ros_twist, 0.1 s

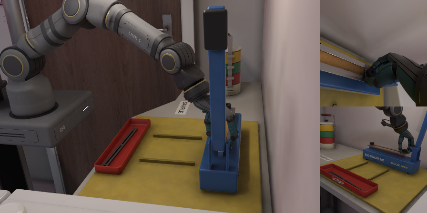R 656 -137 110, -2 1 -100, 92 -39 -2, 26, tips 14 21 104, 17 59 104, 3 58 105. Base. Camera 716 -824 491, -26 89 -39, 97 25 -7

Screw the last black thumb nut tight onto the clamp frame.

twist: {linear: {x: 0.004, y: 0.002, z: 0.009}, angular: {x: 0.01, y: -0.04, z: 1.97}}
gripper: {position: 0.027}
thumb: {thumb_x: -0.012, thumb_y: 0.010, thumb_z: 0.000}
index: {index_x: 0.003, index_y: -0.012, index_z: 0.004}
middle: {middle_x: -0.003, middle_y: -0.016, middle_z: 0.001}
cmd_vel: {linear: {x: 0.000, y: 0.000}, angular: {z: 0.00}}
